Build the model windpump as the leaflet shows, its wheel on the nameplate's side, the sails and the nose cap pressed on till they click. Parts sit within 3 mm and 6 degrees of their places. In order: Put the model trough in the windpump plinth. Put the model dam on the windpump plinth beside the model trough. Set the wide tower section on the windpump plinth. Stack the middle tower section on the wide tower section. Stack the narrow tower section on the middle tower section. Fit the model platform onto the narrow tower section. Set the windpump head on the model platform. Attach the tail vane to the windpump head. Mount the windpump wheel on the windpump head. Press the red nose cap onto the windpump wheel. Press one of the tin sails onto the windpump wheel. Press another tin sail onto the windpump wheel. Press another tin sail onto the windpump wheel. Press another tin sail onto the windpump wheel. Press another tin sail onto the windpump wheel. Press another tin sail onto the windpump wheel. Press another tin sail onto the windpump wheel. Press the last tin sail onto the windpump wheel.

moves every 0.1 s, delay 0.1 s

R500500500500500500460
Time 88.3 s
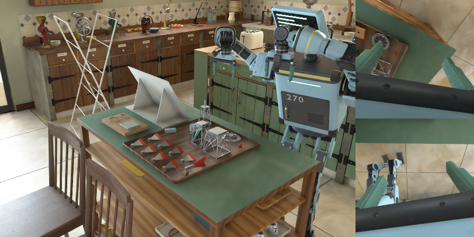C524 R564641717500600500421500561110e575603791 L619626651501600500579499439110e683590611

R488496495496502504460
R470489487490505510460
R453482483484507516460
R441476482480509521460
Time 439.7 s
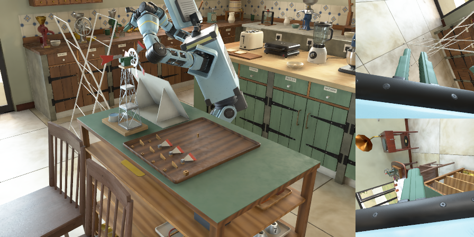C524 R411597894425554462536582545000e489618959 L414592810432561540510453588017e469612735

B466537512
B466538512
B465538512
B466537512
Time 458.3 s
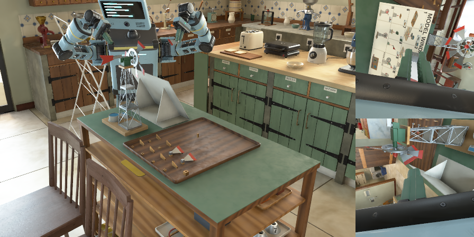C524 R406595726556555438443580520000e321616777 L497601753477578442440442446012e547615822

R508504472508506502500 L478480481498503509500
R516501460509508501500 L465484469497504515500
R521497454508510497500 L457495460496504520500
R528495454506510492500 L452505458496503524500
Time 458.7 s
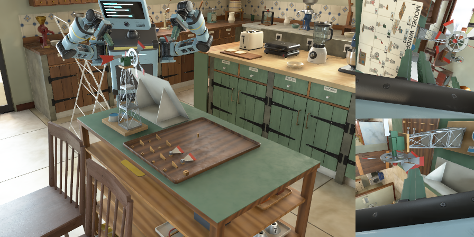C524 R410595713550562440445577534000e335611773 L486595744462571441448431450012e539615813

R530494458504510489500 L452510459496502526500
R528499469502508489500 L452513460497501529500
R523504481500505491500 L454514461497500532500
R513504490499503495500 L457512463498499534500
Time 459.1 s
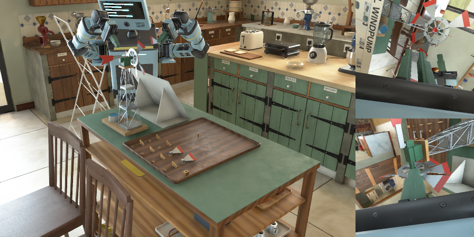C524 R422595698551559438461581545000e349610771 L466599726437549440478414454012e532628804

L461509464499499535500
R500499500500500499500 L464505463500498534500
L466504461500497531500
L470502465500498522500
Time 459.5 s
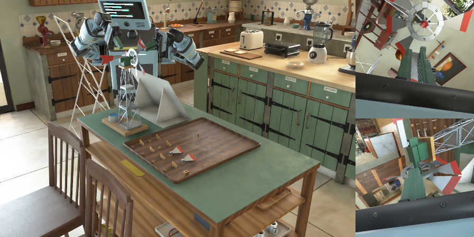C524 R424595696552557437464582545000e350611771 L449603710423513438522414454012e520644796

L476501473500498513500
L487500486
hold
L501500500
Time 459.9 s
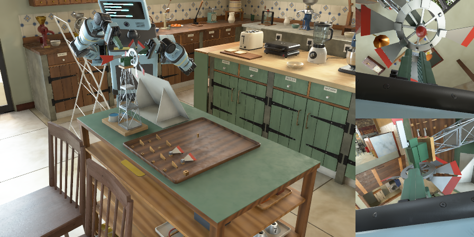C524 R424595696552557437465582545000e350611771 L440603701423501436537419455012e513646793

hold
R501501499 L500500499501500501500
R508506495502500501500 L498499497502501502500
R516512491504500503500 L496498495504501503500
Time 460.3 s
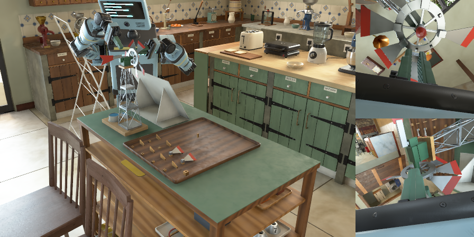C524 R425596696552558437465582545000e351610771 L440603701423500436538420454012e512646793

R520513490504500504500 L496497495504500503500
R517512491504500503500 L497498495504500503500
R510507495502500502500 L495499495
L494499495501500501500
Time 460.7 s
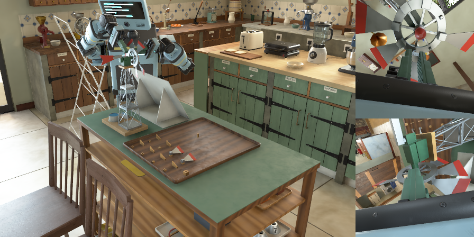C524 R432600692550563441461577550000e361609771 L439602699423501436541424450012e510644792

hold
L499500499
hold
hold
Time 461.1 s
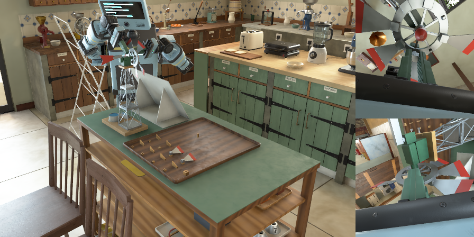C524 R432601692549564441460577550000e362608771 L437602697423501436541424449012e508644791

hold
hold
R501500499501500500500 L499500500501500500500
R502501499 L499500499
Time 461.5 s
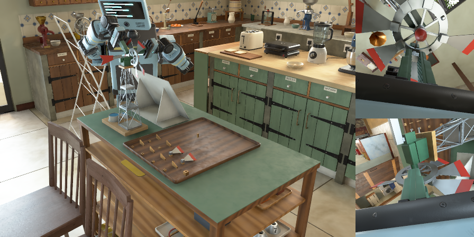C524 R432601691549564441460577550000e363608771 L437602697423501436541425449012e508644791

R503500500 L497500498
L495500496
R501500501500500499500 L494500496
L496500497
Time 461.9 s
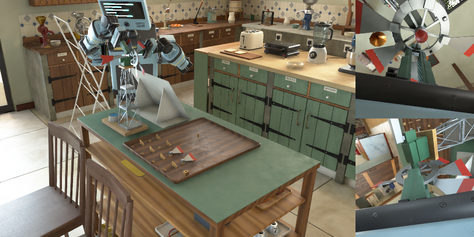C524 R433601692550564442461577551000e363608772 L436602696423501437541425449012e506643790

hold
hold
hold
hold
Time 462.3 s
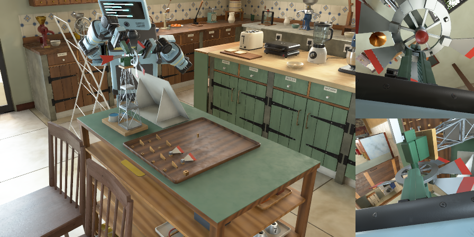C524 R433601692550564442461577551000e363608771 L435602696423501436541425449012e506643790

hold
R501500501
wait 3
R504500503 L497500497
R507500506 L494500495
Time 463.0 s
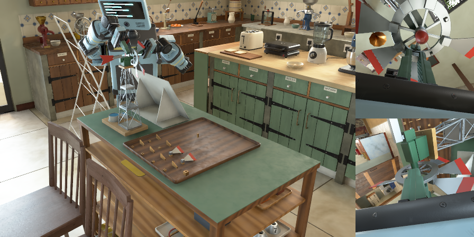C524 R433601692550564441461577551000e363608771 L435602696423501436541425449012e505642790

R510500508 L493500495
R512500509 L492500495
L492500495
hold
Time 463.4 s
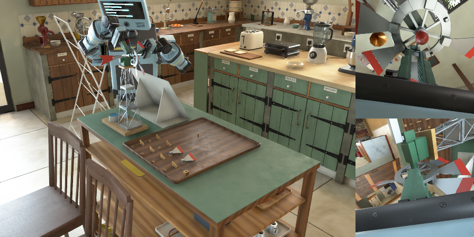C524 R433601692548564440462577551000e363608771 L435602695423501437541425448012e505642790

R508500507 L494500497
R505500504 L496500499
R502500501 L498500500
R499500499 L499500501
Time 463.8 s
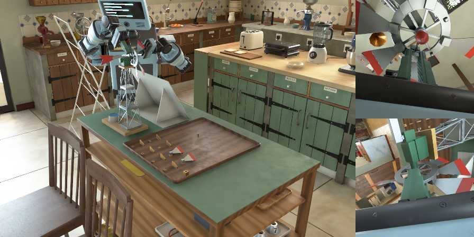C524 R434601692549564441461577551000e363608771 L435602695423501436541425449012e505642790

R497500498 L501500502
R497500498 L503500503
R498500499
hold
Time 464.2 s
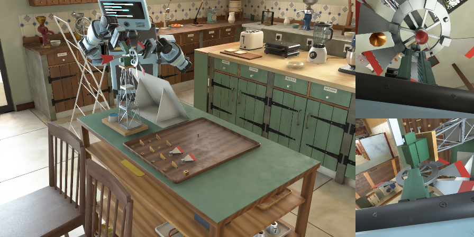C524 R433601691550564442461577551000e363608771 L436602696423501436541425449012e506643790

hold
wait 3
L501499501
hold
hold
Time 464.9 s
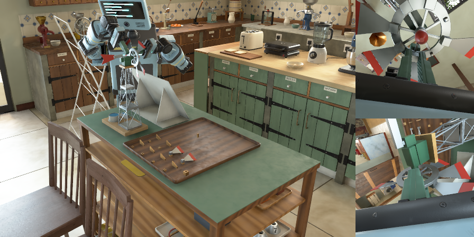C524 R433601691550564442461577551000e363608771 L436602696423501436541425448012e507643790

hold
L499500499
L498500498500500500510
L498499499500500500505
hold
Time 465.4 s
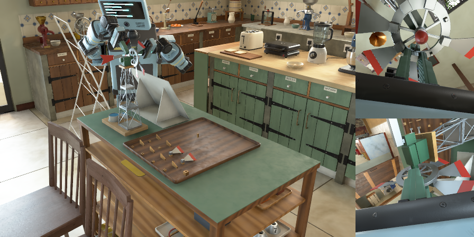C524 R433601691550564442461577551000e363608771 L435602696423501436541425449020e506643790

hold
hold
hold
hold
R493492505 L508501507
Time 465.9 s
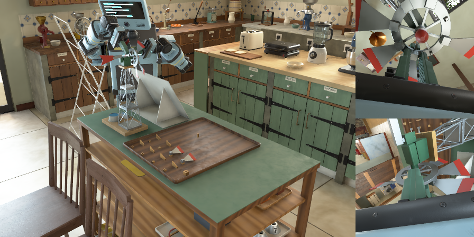C524 R433601691550564442461577551000e363608771 L435602696423501436541425449017e506642790

R485485511500501501500 L518500514500500499500
R478481515499501503500 L527500520498499492500
R474482517497501506500 L531500524495499484500
R466485523492503514500 L534501526493498475500
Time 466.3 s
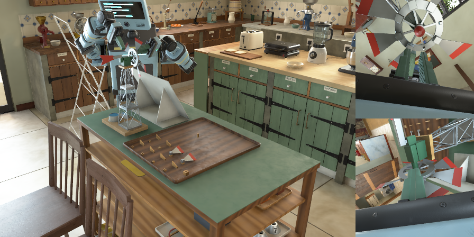C524 R424594697546565439458576549000e355606772 L446602704424508435533419452017e517643795

R460487531488505521500 L533501526491498469500
R463486540488504524500 L532500529490499465500
R471485544489503523500 L531501532491500464500
R483486538492502518500 L532499535492501464500
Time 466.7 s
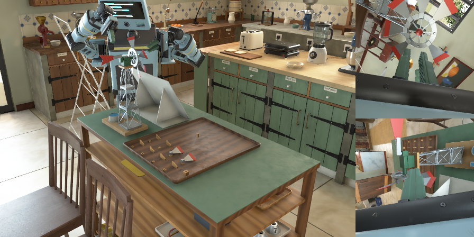C524 R409588713522563426437567539000e341600777 L460603716436533431490407465017e531633802

R491488528495502512500 L532499536493502465500
R496494515498501506500 L532496537494504464500
R499498505 L533494538495504464500
L535491537497505464500
